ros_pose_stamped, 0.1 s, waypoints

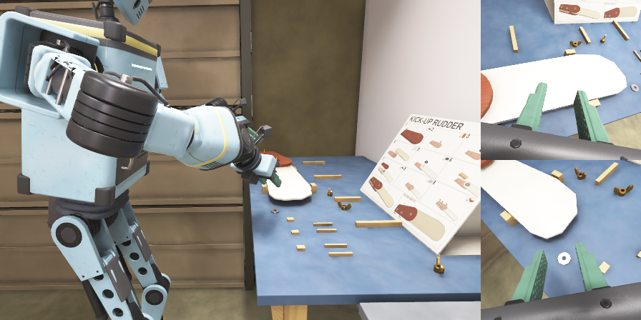R 476 -105 105, 46 62 -64, 80 -60 1, 37. L 451 216 168, 75 -35 -57, -42 -91 0, 35. Base. Camera 410 -890 348, -2 97 -23, 100 2 -2
right_pose: {position: {x: 0.4756, y: -0.1051, z: 0.1049}, orientation: {x: -0.807, y: -0.408, z: -0.382, w: 0.189}}
right_gripper: {position: 0.0365}
left_pose: {position: {x: 0.4510, y: 0.2156, z: 0.1681}, orientation: {x: 0.865, y: -0.192, z: 0.453, w: 0.099}}
left_gripper: {position: 0.0348}
base: {forward: 0.0000, left: 0.0000, turn_left: 0.000}

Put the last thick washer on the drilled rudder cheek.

right_pose: {position: {x: 0.4902, y: -0.0748, z: 0.0349}, orientation: {x: -0.807, y: -0.408, z: -0.383, w: 0.189}}
left_pose: {position: {x: 0.4517, y: 0.2156, z: 0.1671}, orientation: {x: 0.865, y: -0.193, z: 0.453, w: 0.099}}
base: {forward: 0.0000, left: -0.0003, turn_left: 0.000}
